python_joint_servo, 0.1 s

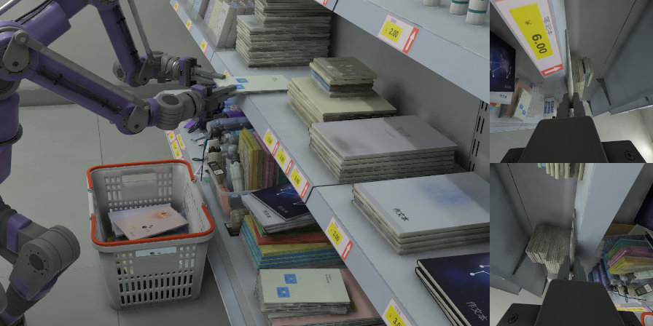R joints -60 66 120 93 21 -17, 309 654 478, 15 99 -2, 0 -2 -100, 7. L joints 82 59 149 104 85 -1, 230 722 477, 100 -4 0, 0 2 100, 7. Torso joints 18. Camera 1156 -722 1040, -45 78 -43, 86 51 3
right.servo_j([-1.044, 1.159, 2.096, 1.624, 0.374, -0.295])
right.gripper.move(0.007)
left.servo_j([1.436, 1.036, 2.596, 1.818, 1.477, -0.016])
left.gripper.move(0.007)
torso.move(0.018)

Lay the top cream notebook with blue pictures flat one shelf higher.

right.servo_j([-1.041, 1.167, 2.102, 1.629, 0.379, -0.303])
right.gripper.move(0.000)
left.servo_j([1.435, 1.040, 2.600, 1.807, 1.474, -0.016])
left.gripper.move(0.000)
